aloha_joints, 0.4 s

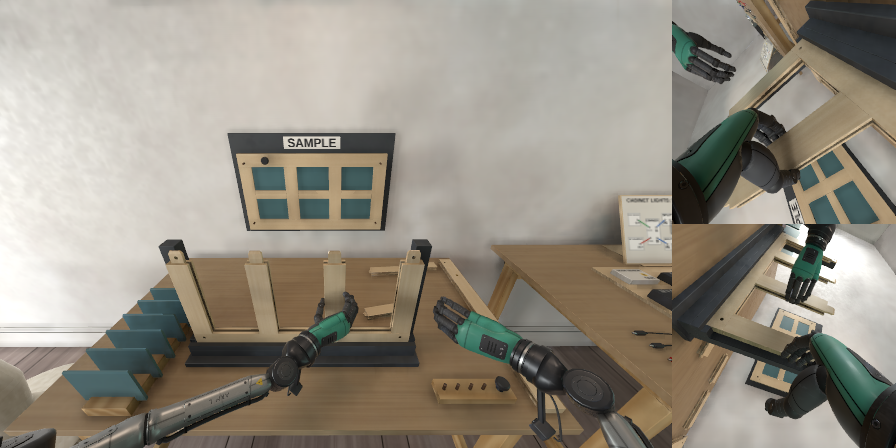R joints -15 26 15 118 81 -39 -126, 490 -290 991, 94 -12 -31, 16 98 8, 67, tips 15 6 124, 21 88 126, 4 87 126, -13 88 122, -28 90 109. L joints 42 35 -76 94 -71 -25 29, 566 1 959, 100 0 3, 0 100 4, 47, tips 15 -15 124, 20 -76 125, 4 -76 125, -12 -77 121, -28 -71 109. Torso joints 337. Base. Head 0 24. Camera 112 0 1425, 90 0 -44, 0 -100 0
[0.725, 0.607, -1.318, 1.644, -1.243, -0.438, 0.502, 0.48, 0.015, -0.015, 0.124, 0.020, -0.076, 0.125, 0.004, -0.076, 0.125, -0.012, -0.077, 0.121, -0.028, -0.071, 0.109, -0.268, 0.453, 0.262, 2.062, 1.412, -0.684, -2.195, 0.70, 0.015, 0.006, 0.124, 0.021, 0.088, 0.126, 0.004, 0.087, 0.126, -0.013, 0.088, 0.122, -0.028, 0.090, 0.109, 0.337, 0.000, 0.000, 0.000, -0.002, 0.418]

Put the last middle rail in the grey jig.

[0.727, 0.607, -1.321, 1.643, -1.235, -0.437, 0.493, 0.53, 0.015, -0.012, 0.124, 0.020, -0.079, 0.125, 0.003, -0.079, 0.125, -0.012, -0.080, 0.122, -0.028, -0.074, 0.109, -0.268, 0.454, 0.262, 2.062, 1.411, -0.684, -2.194, 0.70, 0.015, 0.006, 0.124, 0.021, 0.088, 0.126, 0.004, 0.088, 0.126, -0.013, 0.089, 0.122, -0.028, 0.090, 0.109, 0.337, 0.000, 0.000, 0.000, -0.003, 0.418]
